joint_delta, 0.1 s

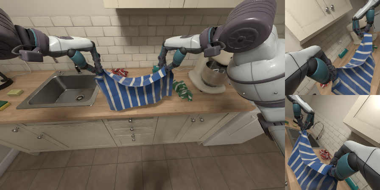R joints 72 50 -21 138 66 -84 29, 572 -138 1236, 27 19 -94, 77 54 33, 0, tips 22 49 153, 30 67 155, 6 64 153. L joints 129 73 -89 138 72 -50 41, 575 153 1241, 28 -19 -94, -77 54 -34, 0, tips 20 -50 153, 30 -60 154, 5 -63 154. Torso joints 484. Base. Head -5 45. Camera 194 -7 1450, 70 -6 -71, -9 -100 0

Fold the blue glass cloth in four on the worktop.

Rt501512496i500490496m500498499 Lt506464483i498522489m501511495 B500500500
